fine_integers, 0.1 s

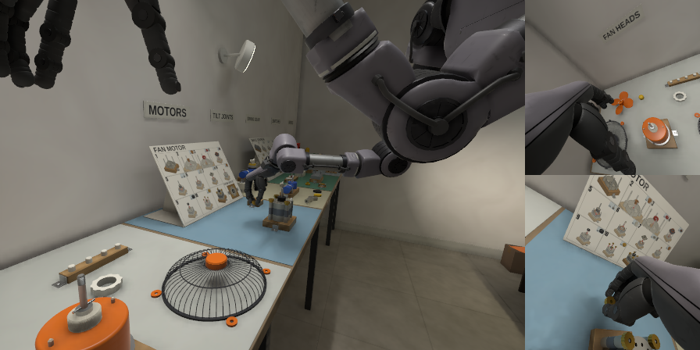R 447 -450 95, 1 0 -100, 72 -70 1, 12, tips 15 34 124, 22 60 125, 5 61 125, -12 42 56, -28 39 51. L 602 157 394, 0 0 -100, -100 0 0, 96, tips 15 12 123, 26 -105 124, 5 -106 125, -16 -106 122, -40 -102 103. Base. Camera 468 399 360, -5 -98 -20, -100 4 5
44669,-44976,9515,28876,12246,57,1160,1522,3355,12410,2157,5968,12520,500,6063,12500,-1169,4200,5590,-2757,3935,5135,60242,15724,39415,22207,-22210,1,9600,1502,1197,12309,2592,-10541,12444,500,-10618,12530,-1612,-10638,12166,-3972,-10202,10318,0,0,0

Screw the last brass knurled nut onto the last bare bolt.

44663,-44953,13589,28904,12260,16,0,1624,4702,12011,2060,5300,12320,500,5398,12232,-1160,4273,5563,-2728,3918,5152,60244,15719,39419,22210,-22213,0,9600,1500,1195,12310,2592,-10540,12445,500,-10616,12531,-1612,-10638,12166,-3972,-10201,10319,2,-10,-1
